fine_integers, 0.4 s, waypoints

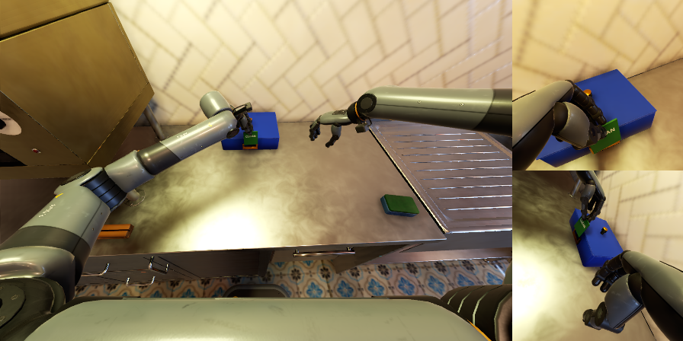R 607 -242 1041, 2 3 -100, 67 74 4, 41, tips 17 18 123, 26 75 124, 6 75 125, -15 75 121. L 685 26 1021, 1 -41 -91, -100 -3 0, 0, tips 16 -39 123, 24 -55 124, 6 -52 125, -14 -43 56. Base. Head 0 52. Camera 126 0 1466, 62 0 -78, 0 -100 0
60727,-24181,104144,11242,29218,601,4053,1689,1799,12332,2611,7507,12437,560,7496,12468,-1511,7520,12112,68546,2642,102125,20193,-19629,4309,0,1649,-3933,12309,2420,-5477,12394,560,-5248,12456,-1359,-4309,5623,0,0,0,-13,8991

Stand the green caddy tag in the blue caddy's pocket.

60779,-24145,104138,11236,29173,602,4171,1680,1698,12365,2632,7565,12450,560,7512,12473,-1521,7523,12109,68751,2891,102067,19759,-20722,5076,24,1706,-5328,11814,2414,-4831,12162,560,-4518,12083,-1338,-4223,5618,-4,0,6,-11,8991
